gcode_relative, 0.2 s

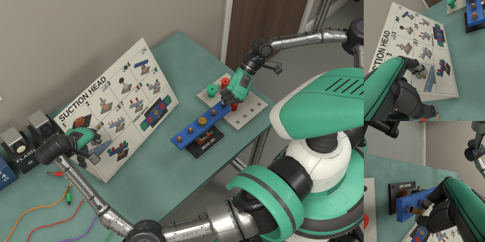R 414 -53 990, 47 34 -81, -65 76 -6, 3, tips 15 30 125, 17 51 125, 7 45 63, -10 43 56, -22 41 51. L 520 419 1052, 1 0 -100, -51 86 0, 65, tips 15 -7 125, 24 -87 126, 7 -87 125, -10 -41 66, -21 -39 59. Base. Camera -102 610 2099, 41 -37 -83, -68 -74 -1

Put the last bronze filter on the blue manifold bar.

T1 G91 G1 X-0.4 Y2.4 Z-3.8 A0.4 B1.1 C-0.1 S0.2
T2 G91 G1 X0.0 Y0.0 Z0.0 A0.0 B0.0 C0.0 S65.2
